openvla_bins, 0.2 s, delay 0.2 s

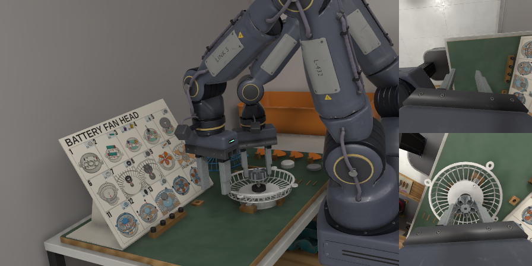R 155 101 1371, 11 96 27, -99 13 -3, 50. L 34 112 1091, 11 96 27, -74 -11 66, 47. Base. Camera 590, -11 -96 -27

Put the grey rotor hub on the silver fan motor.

128 132 129 128 128 128 93 128 128 128 128 128 128 109 128 128 128
